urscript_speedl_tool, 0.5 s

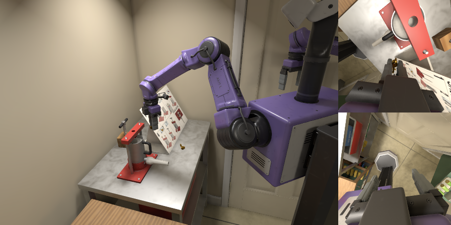R 554 344 938, 0 100 0, 94 0 34, 94. L -105 504 897, 1 100 0, -49 0 87, 17. Base. Camera 722, -3 43 90, 100 6 0

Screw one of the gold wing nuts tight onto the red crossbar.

speedl(in_tool([0.000, 0.000, 0.000, 0.00, 0.00, 0.00]), a=5) # right
rq_move(0) # right
speedl(in_tool([0.091, 0.094, -0.053, -0.01, -0.01, -0.12]), a=5) # left
rq_move(254) # left
set_base([0.000, 0.000, 0.000])
